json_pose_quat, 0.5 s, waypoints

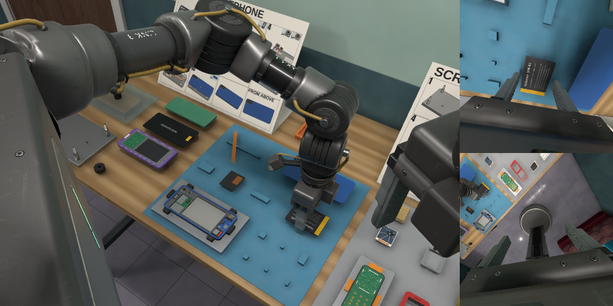R 374 -96 482, 0 0 -100, 0 -100 0, 110. L 538 239 35, 0 0 -100, 87 49 0, 65. Base. Camera 162 -170 787, 29 62 -73, 90 -43 -1
{"right": {"position": [0.374, -0.096, 0.482], "rotation": [0.000, -1.000, 0.000, 0.000], "gripper": 0.110}, "left": {"position": [0.538, 0.239, 0.035], "rotation": [0.000, 0.506, 0.863, -0.001], "gripper": 0.065}, "base": [0.000, 0.000, 0.000]}

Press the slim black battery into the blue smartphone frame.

{"right": {"position": [0.375, -0.096, 0.482]}, "left": {"position": [0.538, 0.238, 0.024], "rotation": [0.001, 0.509, 0.861, -0.001]}}
